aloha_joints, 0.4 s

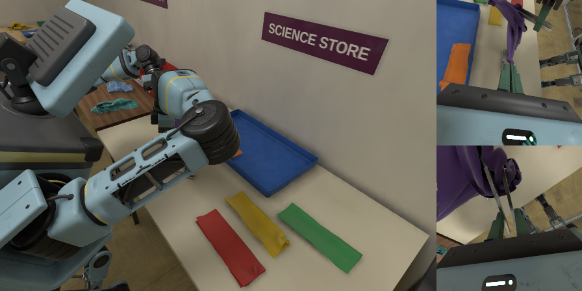R joints 144 21 -101 104 118 -80 109, 426 -34 213, -10 7 -99, -50 -87 -1, 22. L joints 107 42 -58 89 119 -84 -53, 536 137 249, -14 -73 -67, -98 19 -1, 2. Torso joints 367. Base. Camera 119 -638 714, 53 58 -62, 75 -66 2
[1.875, 0.738, -1.021, 1.548, 2.082, -1.472, -0.928, 0.01, 2.520, 0.367, -1.760, 1.821, 2.066, -1.404, 1.896, 0.20, 0.367, 0.000, 0.000, 0.000]

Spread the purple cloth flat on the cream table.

[1.850, 0.776, -1.018, 1.622, 2.069, -1.430, -0.881, 0.00, 2.548, 0.373, -1.799, 1.854, 2.071, -1.333, 2.179, 0.12, 0.367, 0.000, 0.000, 0.000]
